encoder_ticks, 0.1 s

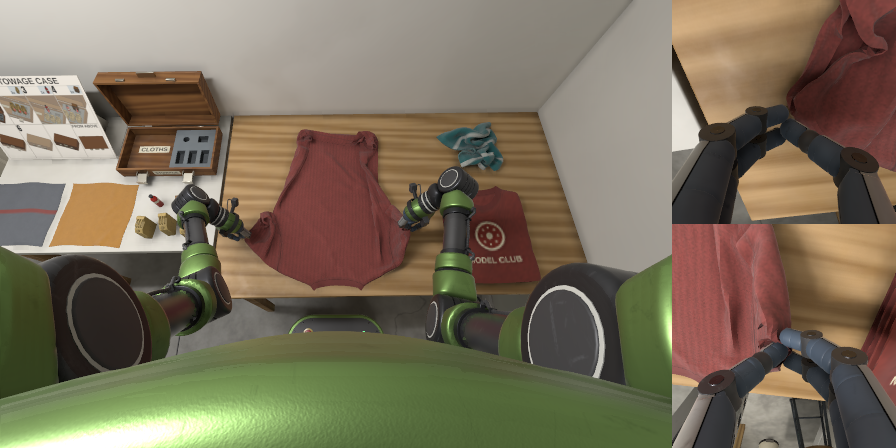R joints 12 2 86 37 -105 68, 444 -234 133, 0 0 -100, 25 -97 0, 0, tips 0 -5 146, 12 5 147, -12 5 147. L joints 25 10 60 30 -97 47, 442 328 47, 1 0 -100, -25 -97 0, 0, tips 0 6 142, 12 -5 147, -12 -5 146. Torso joints 841. Base. Head 0 68. Camera 90 0 1021, 37 0 -93, 0 -100 0
2187,2066,3027,2465,855,2817,0,0,-5,146,12,5,147,-12,5,147,2333,2166,2732,2392,943,2580,0,0,6,142,12,-5,147,-12,-5,146,841,0,0,2048,2047,2821

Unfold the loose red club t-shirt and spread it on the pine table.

2239,2084,2965,2447,872,2755,0,0,25,126,12,-19,133,-12,-20,133,2334,2167,2732,2392,942,2580,0,0,-17,128,12,15,136,-12,15,135,841,0,0,2048,2046,2820
